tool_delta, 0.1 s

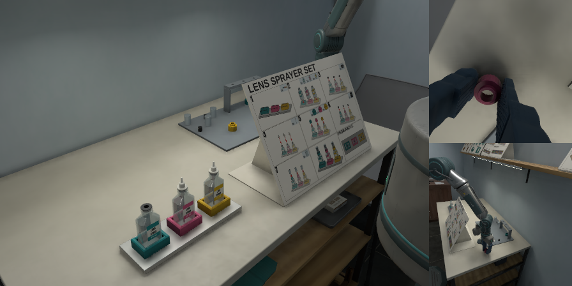R 368 506 1166, 0 100 0, -49 0 -87, 28. Base. Camera 532, 0 48 88, 100 1 0

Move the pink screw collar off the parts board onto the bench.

R503499510500501500491 B500500500
